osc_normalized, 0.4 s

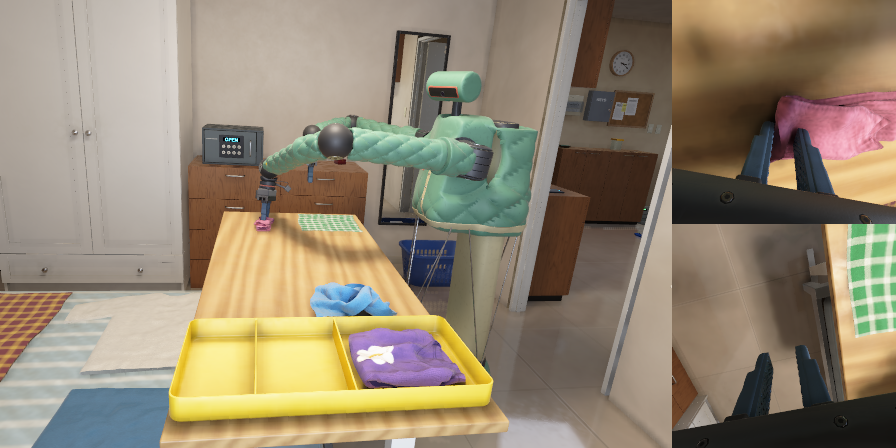R 617 -291 141, 0 0 -100, 1 100 0, 24. L 826 -46 18, 7 20 -98, 33 92 21, 21. Base. Camera 855 1827 546, -17 -95 -28, -99 16 7

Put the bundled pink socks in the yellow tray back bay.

[0.000, 0.000, 0.000, 0.000, 0.000, 0.000, 0.56, 0.008, 0.011, -0.004, 0.004, 0.000, 0.001, 0.71, 0.000, 0.000, 0.000]
